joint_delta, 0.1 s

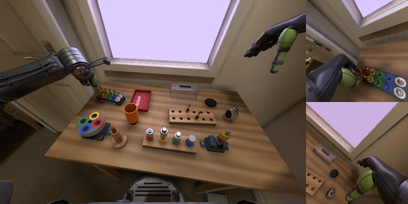R joints 117 68 -72 100 -92 99 -149, 440 -359 264, 0 0 -100, 100 0 0, 96, tips 15 -12 123, 21 106 124, 4 106 125, -13 107 122, -28 104 102. L joints 97 56 -86 109 59 -92 79, 524 294 76, 2 1 -100, -87 -50 -2, 1, tips 15 -34 124, 16 -57 126, 7 -43 69, -10 -41 61, -21 -40 56. Torso joints 262. Camera 102 0 412, 70 0 -72, 0 -100 0

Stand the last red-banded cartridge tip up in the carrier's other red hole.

L497500499502497501502499t500496498i501505498m500500500r500500500l500500500
